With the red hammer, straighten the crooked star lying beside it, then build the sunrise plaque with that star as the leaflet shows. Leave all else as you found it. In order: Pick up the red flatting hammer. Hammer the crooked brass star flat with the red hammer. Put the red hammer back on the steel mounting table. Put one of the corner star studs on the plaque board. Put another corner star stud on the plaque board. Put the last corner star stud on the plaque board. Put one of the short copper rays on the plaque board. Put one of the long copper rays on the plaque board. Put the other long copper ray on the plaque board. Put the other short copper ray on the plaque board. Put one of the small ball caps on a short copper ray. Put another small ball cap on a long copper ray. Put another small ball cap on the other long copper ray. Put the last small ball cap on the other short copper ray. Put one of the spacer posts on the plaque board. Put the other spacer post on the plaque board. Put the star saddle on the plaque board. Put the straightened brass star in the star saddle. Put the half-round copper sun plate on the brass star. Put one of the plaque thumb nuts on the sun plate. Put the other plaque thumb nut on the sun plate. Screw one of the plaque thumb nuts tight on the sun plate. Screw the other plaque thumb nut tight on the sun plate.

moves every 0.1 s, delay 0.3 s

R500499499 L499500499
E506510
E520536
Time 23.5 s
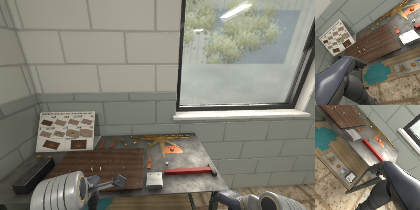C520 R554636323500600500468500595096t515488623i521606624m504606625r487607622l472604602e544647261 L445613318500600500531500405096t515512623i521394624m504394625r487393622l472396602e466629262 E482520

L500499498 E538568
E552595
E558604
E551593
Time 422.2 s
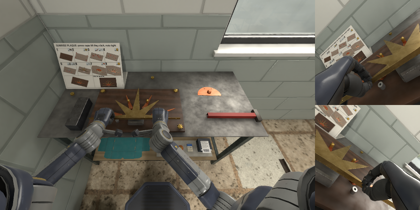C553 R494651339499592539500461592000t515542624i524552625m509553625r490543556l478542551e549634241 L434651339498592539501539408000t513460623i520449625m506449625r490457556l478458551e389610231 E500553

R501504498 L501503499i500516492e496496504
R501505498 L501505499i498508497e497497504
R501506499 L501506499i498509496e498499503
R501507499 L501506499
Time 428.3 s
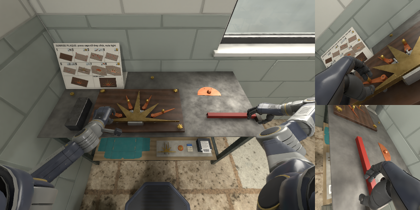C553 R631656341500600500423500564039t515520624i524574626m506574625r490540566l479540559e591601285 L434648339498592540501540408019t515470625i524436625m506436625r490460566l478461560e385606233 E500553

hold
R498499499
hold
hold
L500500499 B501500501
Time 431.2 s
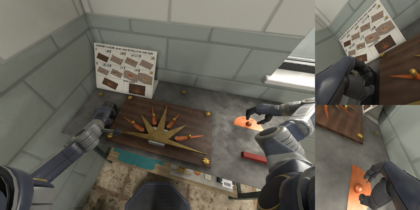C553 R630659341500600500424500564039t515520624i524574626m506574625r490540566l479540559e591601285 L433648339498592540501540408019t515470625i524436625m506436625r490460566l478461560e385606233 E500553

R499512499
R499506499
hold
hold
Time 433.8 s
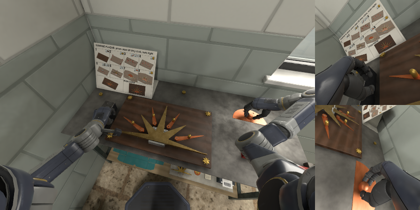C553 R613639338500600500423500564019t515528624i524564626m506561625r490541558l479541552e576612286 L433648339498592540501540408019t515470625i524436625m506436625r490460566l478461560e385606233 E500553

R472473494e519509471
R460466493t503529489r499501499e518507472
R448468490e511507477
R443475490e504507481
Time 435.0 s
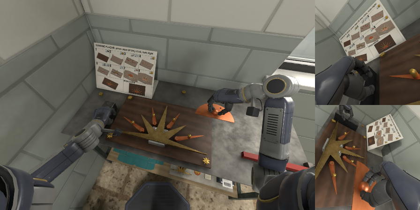C553 R553618328501600500422501562019t515528624i523564626m505561625r490542556l478542551e585620262 L433648339498592540501540408019t515470625i524436625m506436625r490460566l478461560e385606233 E500553

R444519490e476513495
R447527490e474514488
R451533490t502529489r500501500e472515482
R454537491501499500500e470515478
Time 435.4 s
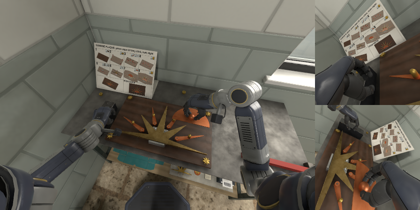C553 R527624324500600499421501561019t515528624i523564626m505561625r490542556l478542551e576625262 L434648339498592540501540408019t515470625i524436625m506436625r490460566l478461560e385606233 E500553

R458537492e473512478
R463535493e480508481
R471528494e487505487
R479520496
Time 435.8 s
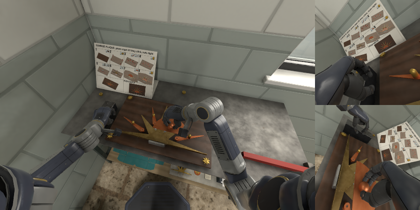C553 R506640320500600499420501561019t515528624i523564626m505561625r490543556l478542551e564631253 L434648339498592540501540408019t515470625i524436625m506436625r490460566l478461560e385606233 E500553

R489511498
R497503499
hold
hold
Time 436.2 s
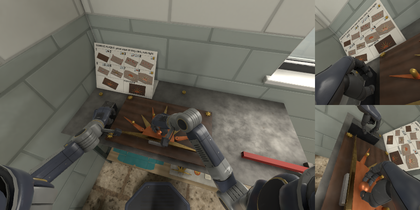C553 R496650318500600500420501561019t515528624i523564626m505561625r490543556l478542551e560632250 L434648339498592540501540408019t515470625i524436625m506436625r490460566l478461560e385606233 E500553

hold
hold
R502499499
R503499499
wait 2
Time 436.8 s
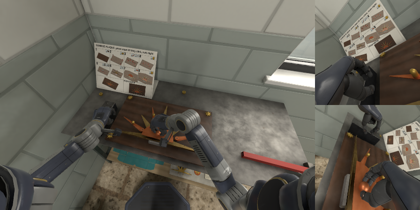C553 R496650318500600500420500561019t515528624i523564626m505561625r490543556l478542551e560632249 L434648339498592540501540408019t515470625i524436625m506436625r490460566l478461560e385606233 E500553

hold
R500501500501499501500
R500503500502499501500
R500503499502499501500t502529489m500488495
R501503499
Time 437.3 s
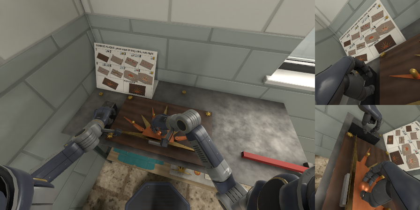C553 R497650319500600500420500560019t515528624i523564626m505561625r490543556l478542551e559632248 L434648339498592540501540408019t515470625i524436625m506436625r490460566l478461560e385606233 E500553

R501502499
R501502499
R501502499
R501502499
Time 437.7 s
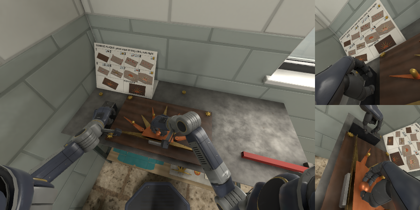C553 R497652319499600502419498559019t514528624i523564626m505561625r490543556l478542551e557633245 L434648339498592540501540408019t515470625i524436625m506436625r490460566l478461560e385606233 E500553

R501502499
R501502499
hold
hold
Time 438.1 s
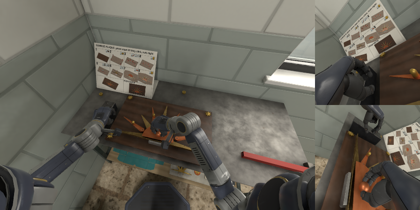C553 R496653319499600502420498559019t514528624i523564626m505561625r490543556l478542551e556633244 L434648339498592540501540408019t515470625i524436625m506436625r490460566l478461560e385606233 E500553

R501500500
hold
hold
R501499499500501500500
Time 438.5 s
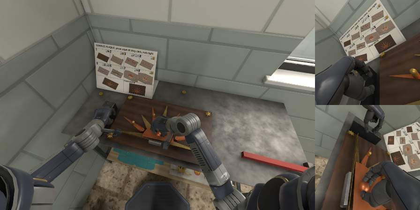C553 R497654319499600502420498559019t514528624i523564626m505561625r490543556l478542551e556633244 L434648339498592540501540408019t515470625i524436625m506436625r490460566l478461560e385606233 E500553

R500499498500502500500
R501499498i498482493
hold
R502498500
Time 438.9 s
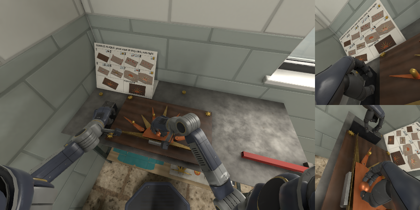C553 R497654319499600502420498560019t514528624i523564626m505561625r490543556l478542551e556633244 L434648339498592540501540408019t515470625i524436625m506436625r490460566l478461560e385606233 E500553

hold
R500498500
R500499501
R499499500
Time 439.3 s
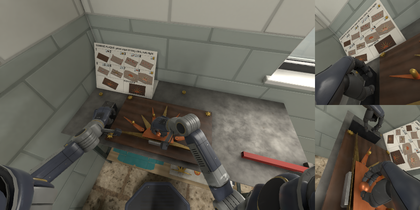C553 R497654319499600502421498561019t514528624i525563625m505561625r490543556l478542551e556633243 L434648339498592540501540408019t515470625i524436625m506436625r490460566l478461560e385606233 E500553

hold
hold
R499498498
R500499497t504530489
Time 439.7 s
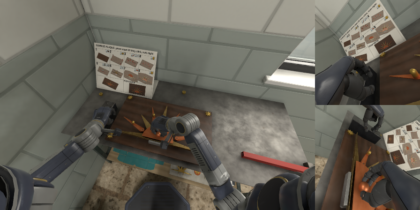C553 R496654319499600502421498561019t514528624i525563625m505561625r490543556l478542551e556633244 L434648339498592540501540408019t515470625i524436625m506436625r490460566l478461560e385606233 E500553

hold
hold
R501498500
hold
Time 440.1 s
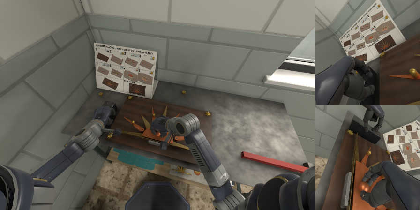C553 R496654319499600502421498561019t514528624i525563625m505561625r490543556l478542551e555633243 L434648339498592540501540408019t515470625i524436625m506436625r490460566l478461560e385606233 E500553

hold
hold
R501502499
R501504499
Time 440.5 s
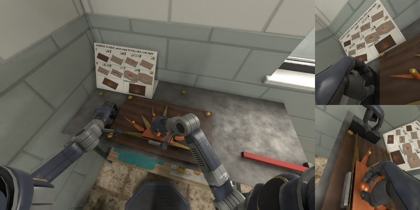C553 R496654319499600502421498561019t515528624i525563625m505561625r490543556l478542551e556633244 L434648339498592540501540408019t515470625i524436625m506436625r490460566l478461560e385606233 E500553

R500505499
R500505499
R501505498
R501504499
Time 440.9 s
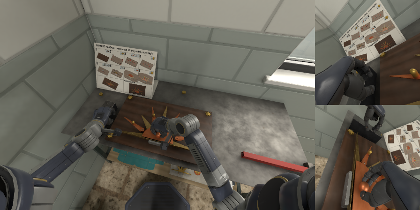C553 R496656319499600502421498561019t515528624i525563625m505561625r490543556l478542551e555633242 L434648339498592540501540408019t515470625i524436625m506436625r490460566l478461560e385606233 E500553

Ri496482493
hold
hold
R501499499
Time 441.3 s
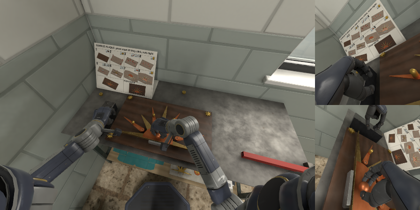C553 R496658319499600502421498561019t515528624i525563625m505561625r490543556l478542551e554633241 L434648339498592540501540408019t515470625i524436625m506436625r490460566l478461560e385606233 E500553

hold
hold
hold
R501498499
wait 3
R500500499t503521493i497487496m500492497 L495492508498499500500t500505500i499495500m500495500
Rt501506499i499496499m500498499 L488483519497498500500t500507500i499493500m500493500
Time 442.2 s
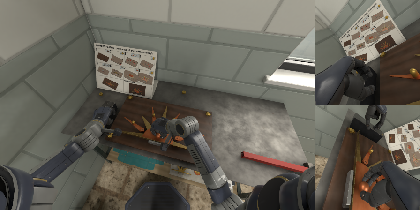C553 R497658319499600502421498561019t515528624i525563625m505561625r490543556l478542551e554633241 L434648339498592540501540408019t515470625i524436625m506436625r490460566l478461560e385606233 E500553

Rt500499500i500501500m500501500 L481476532495498500500
Rt500498500i500502500m500502500 L474472542492497500500i500497500e477457552
Rt500497500i500503500m500503500 L471477550491497499500e482451556
R501498499t500497500i500504500m500505500 L469486554491496499500e493455554
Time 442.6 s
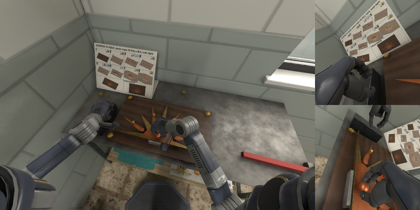C553 R496658319499600502421498561021t515527624i525564626m505562625r490543556l478542551e554633241 L428642348497594535503535406031t515476625i523430625m506430625r490460566l478461560e380599244 E500553

R502489500500501500500t500494500i500506500m500509500r500500503l500500503 L467494555491496499500e502461551
R504481504500502500500t500497500i499503500m501506500r500500504l501498505 L466499555491496499500
R512480519500506500500t501500500i499502500r500498504l500499503 L468511552492496499500
R522483537500511501500t500502500r500496504l501498503 L471524547492496499500
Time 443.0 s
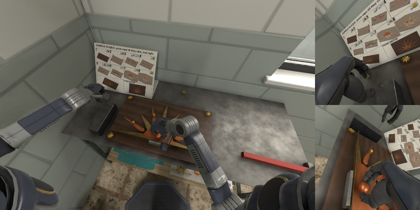C553 R497656319499600502421498561031t515523624i525569626m505568625r490543557l478542552e555633242 L415636370497598521508521403033t515477625i523429625m506430625r490460566l478461560e376579268 E500553

R527488547500514501500r500497504l501498503 L475534538493496499500
R529491550500515501500 L479538531495497499500
R529494551500515501500r500500502l500500502 L483534522497498500500
R530497552501516500500 L488526513498498501500
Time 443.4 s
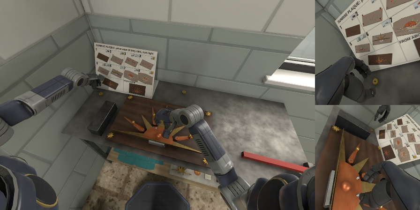C553 R504649333499600502431498572033t515522624i524571626m506571625r490539563l479539557e564630257 L402644391499600508514508401033t515477625i523429625m506430625r490460566l478461560e386577286 E500553

R531498553501516500500r500501501l500500501e511483531 L493516505
R531499553501516501500r500501501l500500501e509482531
R531500553501517500500r500501501e505481531
R531502553501517500500 L499500497
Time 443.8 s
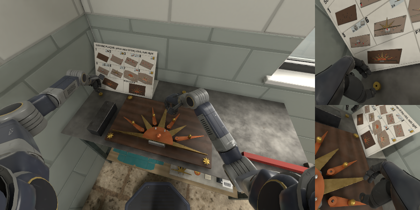C553 R517647356499600502450498586033t515523624i524571626m506571625r490539565l479539559e569624271 L397655398500600504516504401033t515477625i523429625m506430625r490460566l478461560e397583295 E500553

R531506553502516500500 L499500498499500500500
R530511552502516500500 L500500498
R528515548501515500500 L501499498500500500500
R525517542501513500500 L501499498
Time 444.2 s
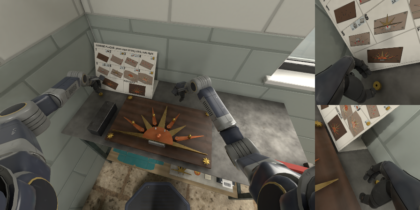C553 R530648380499600502472497596033t515523624i524571626m506571625r490540566l478539560e570615285 L396656398499600504516504401033t515477625i523429625m506430625r490460566l478461560e398583295 E500553

R520515532501510499500
R514511521501507499500
R508506510
R504503502
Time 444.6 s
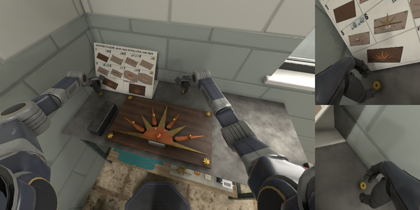C553 R540655399499600502492498600033t515523624i524571626m506571625r490540566l478539560e565605296 L396656398499600504516504401033t515477625i523429625m506430625r490460566l478461560e398583295 E500553

hold
R501500498501501500500
hold
hold
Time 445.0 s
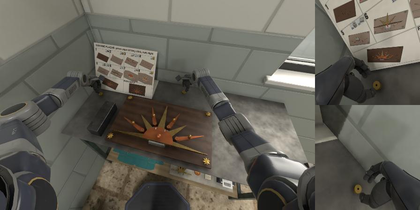C553 R542656402499600503494497600033t515523624i524571626m506571625r490540566l478539560e564603298 L396656398499600504516504401033t515477625i523429625m506430625r490460566l478461560e398583295 E500553

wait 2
L501498498
R500500498 L502498497
hold
R500499498
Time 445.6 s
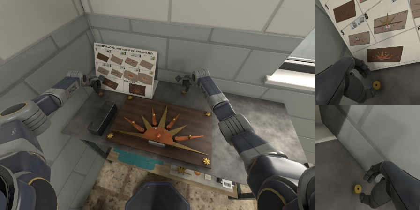C553 R542657402499600504495496600033t515523624i524571626m506571625r490540566l478539560e564604298 L397656398499600504516504401033t515477625i523429625m506430625r490460566l478461560e398583295 E500553

hold
hold
R500506499500499500500 L501505498
R500513499500499499500 L501513498
R499517499 L501519498
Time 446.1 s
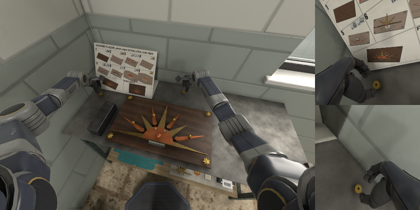C553 R542657402499600504495496600033t515523624i524571626m506571625r490540566l478539560e564604298 L397656398499600504516504401033t515477625i523429625m506430625r490460566l478461560e397583294 E500553

R500518499i500499500 L500519499t500498500i500503500m500502500
R500516499t501506499i500496499m500497499 L500517498t500494499i500501500m500503499
R501511498t500503500i500498500m500498500 L501512498t500498500i500502500m500502500
R501505498t501507499i500496499m500496499r500500499l501500499 L501506498t500494499i500502500m500503499l501500499
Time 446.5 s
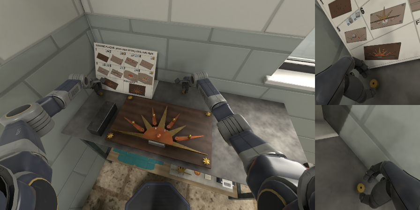C553 R542663402500600503494497600033t515523624i524571626m506571625r490540566l478539560e562604298 L397662398500600504516504401033t515477625i523429625m506430625r490460566l478461560e401587296 E500553

Rt500499500i500501500m500501500r500500501l501500500 Lt500501500i500501500m500500501l501500500
Ri500501500m500500501 Lm500499500
Rt500501501i500497501m500497501r500500501 Lt500498500i500503500m500503500
L501499498i500504500m500505500
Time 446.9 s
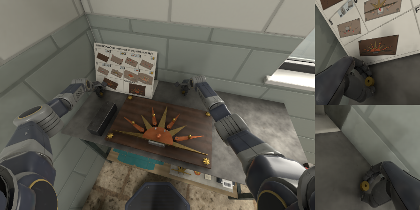C553 R542667402500600504494496600024t515528624i524567625m506568625r490540565l479539559e561604299 L396667398500600504516504401025t515472624i523432625m506433625r490460566l479461559e404589297 E500553

Rt500504500i500495500m500494499 Li500504500
Rt500505500i500493500m500494500 Lt500496500i500504500m500505500
Rt500501500i500498500m500495500 Lt500501500i500504500m500499500
Rm500498500 Lt500499500i500501500m500501499
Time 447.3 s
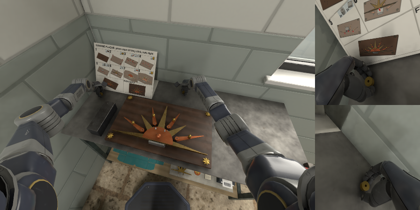C553 R542667403500600504494496600022t515528625i524565626m506565626r490540566l479539560e561604299 L397667398499600504516504401021t515472624i523435625m506435625r490460566l479461560e404589297 E500553

Rt500509497i499495498m500498498r500500499l500500499 Lt501492498i500503499m500504498r500500499l500500499
Rt501516495i498491497m500495497r500500497l500500498 Lt501484496i499506498m500508497r500500497l500500497
Rt502522493i498488496m499491496l501500497 Lt502480493i499508497m500510496
Rr500500497 Lt502481494r500500497l501500497
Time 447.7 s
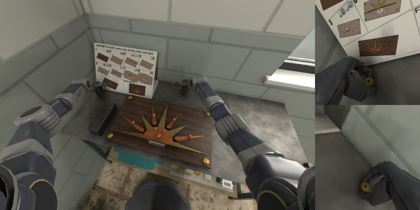C553 R542667403500600504494496600019t515528625i524564626m506561626r490540566l479539560e561604299 L397667398499600504516504401020t515472624i524437626m506436625r490460566l479461560e404589297 E500553

Rr500500497l501500497 Lt502481494i498510497r500500497l501500498
Ri498488496r500500497 Lm499510496l500500498
Rr500500497l500500498 Lr500500497l500500498
Rr500500497l500500498 Ll500500498
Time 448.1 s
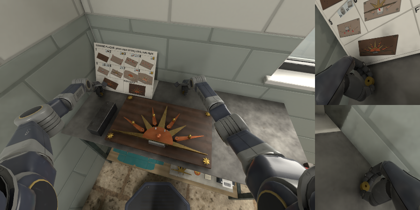C553 R542667403500600504494496600016t514530624i524563626m506560625r490540563l480539557e561604299 L397667398499600504516504401017t515469624i524437625m506438625r490460562l479461556e404589297 E500553

Lm500509497r500499497l500499498
Rr500501497l500501498
hold
Lr499499498l500499498
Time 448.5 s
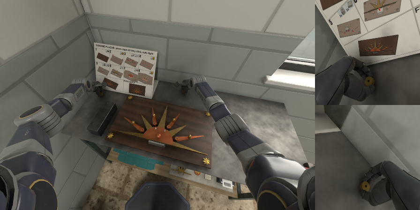C553 R542667402500600504494496600016t514530624i524563626m505560625r490540559l479539553e561604299 L397667398499600504516504401017t515469624i523437625m506438625r491460559l479460553e404589297 E500553

Le505508499
Rr499501499l500501499
Lt501482494r500498499e506508499
hold
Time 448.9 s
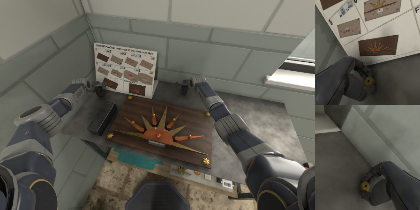C553 R542667402500600504494496600016t514530624i524563626m505560625r490541557l479540552e561604299 L396667398499600504516504401017t515470624i523437625m506438625r490459556l478459551e404591296 E500553

Rr500502499l500501499
hold
hold
R500489498 L502488498
